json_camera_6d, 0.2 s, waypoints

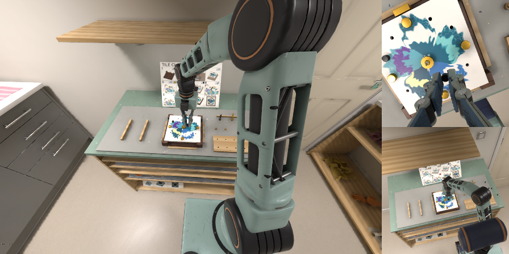R -17 -22 689, 1 66 75, 98 16 -15, 11. Base. Camera 1491, 0 -65 -76
{"arm": {"position": [-0.017, -0.022, 0.689], "rotation": [0.221, -0.732, 0.645, 0.975, 0.158, -0.154], "gripper": 0.011}, "base": [0.000, 0.000, 0.000]}

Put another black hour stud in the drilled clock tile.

{"arm": {"position": [-0.073, -0.084, 0.757], "rotation": [0.222, -0.742, 0.632, 0.975, 0.165, -0.149], "gripper": 0.007}, "base": [0.000, 0.000, 0.000]}
